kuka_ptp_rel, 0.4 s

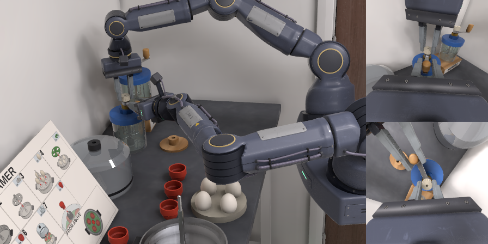R joints 8 57 15 42 -33 83 -102, 653 -282 179, 0 1 -100, 96 28 0, 26. L joints 8 92 67 81 -158 24 -113, 615 -230 173, 59 -77 -25, -79 -61 0, 24. Torso joints 578. Base. Camera 479 1387 951, 0 -89 -47, -100 3 -7

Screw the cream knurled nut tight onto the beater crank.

R: PTP_REL {A1 -2.52, A2 0.06, A3 -7.08, A4 -0.64, A5 5.94, A6 -0.72, A7 43.67}
R: GRIP(0.5)
